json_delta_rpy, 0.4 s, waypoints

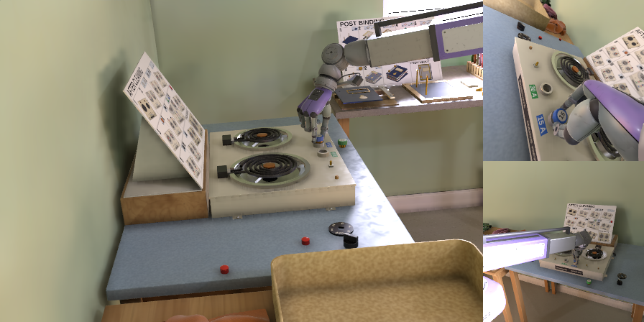R 691 -102 90, -2 0 -100, 66 75 -1, 8, tips 14 26 122, 16 65 123, 6 33 79, -8 30 71, -17 30 63. Base. Camera 732 1395 662, 11 -91 -39, -99 -9 -8

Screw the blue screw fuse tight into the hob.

{"arm": {"position": {"x": -0.6, "y": -0.2, "z": -0.5}, "rotation": {"roll": -0.6, "pitch": -0.6, "yaw": -52.5}, "grip": 0.00, "thumb": {"thumb_x": 4.0, "thumb_y": 17.0, "thumb_z": -5.0}, "index": {"index_x": 1.8, "index_y": -14.8, "index_z": -2.9}, "middle": {"middle_x": 1.0, "middle_y": -1.8, "middle_z": -6.4}, "ring": {"ring_x": 0.1, "ring_y": -1.6, "ring_z": -6.3}, "little": {"little_x": 0.3, "little_y": 0.0, "little_z": -4.7}}}
